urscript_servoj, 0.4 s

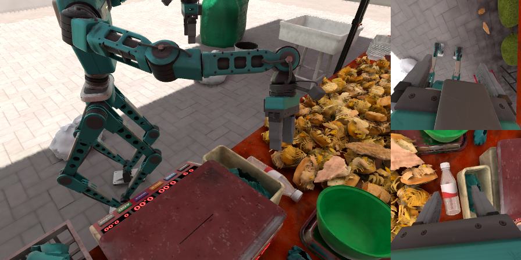R joints 77 41 -55 32 38 -90 -141, 568 -582 870, -1 -42 -91, -80 -54 26, 61. L joints 103 7 -85 88 103 -97 82, 408 -40 987, 0 0 -100, 0 -100 0, 94. Torso joints 116. Camera 259 -1013 1289, 14 77 -62, 98 -17 0
servoj([1.3463, 0.7106, -0.9579, 0.5599, 0.6606, -1.5694, -2.4551]) # right
rq_move(90) # right
servoj([1.7968, 0.1278, -1.4807, 1.5273, 1.7912, -1.6972, 1.4255]) # left
rq_move(0) # left
set_torso([0.116])

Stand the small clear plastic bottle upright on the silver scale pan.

servoj([1.3500, 0.7114, -0.9511, 0.5620, 0.6550, -1.5756, -2.4581]) # right
servoj([1.7974, 0.1268, -1.4724, 1.5239, 1.7918, -1.7052, 1.4252]) # left
set_torso([0.080])
